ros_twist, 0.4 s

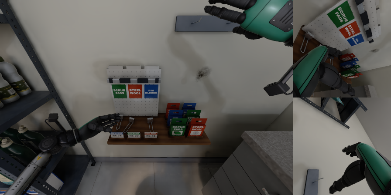R 511 -206 545, 98 18 12, -21 89 40, 96, tips 15 -12 123, 21 106 124, 4 106 125, -13 107 122, -28 104 102. L 495 147 178, 2 -100 8, -97 0 25, 96, tips 15 12 123, 21 -106 124, 4 -106 125, -13 -107 122, -28 -104 102. Base. Head 0 22. Camera 176 0 514, 84 0 -54, 0 -100 0

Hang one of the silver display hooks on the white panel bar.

right_twist: {linear: {x: 0.146, y: -0.091, z: -0.214}, angular: {x: 1.80, y: 1.67, z: -0.16}}
right_gripper: {position: 0.096}
right_thumb: {thumb_x: 0.000, thumb_y: 0.000, thumb_z: 0.000}
right_index: {index_x: 0.000, index_y: 0.000, index_z: 0.000}
right_middle: {middle_x: 0.000, middle_y: 0.000, middle_z: 0.000}
right_ring: {ring_x: 0.000, ring_y: 0.000, ring_z: 0.000}
right_little: {little_x: 0.000, little_y: 0.000, little_z: 0.000}
left_twist: {linear: {x: 0.000, y: 0.000, z: 0.000}, angular: {x: 0.00, y: 0.00, z: 0.00}}
left_gripper: {position: 0.096}
left_thumb: {thumb_x: 0.000, thumb_y: 0.000, thumb_z: 0.000}
left_index: {index_x: 0.000, index_y: 0.000, index_z: 0.000}
left_middle: {middle_x: 0.000, middle_y: 0.000, middle_z: 0.000}
left_ring: {ring_x: 0.000, ring_y: 0.000, ring_z: 0.000}
left_little: {little_x: 0.000, little_y: 0.000, little_z: 0.000}
cmd_vel: {linear: {x: 0.000, y: 0.000}, angular: {z: 0.000}}
head: {pan: 0.00, tilt: 0.00}
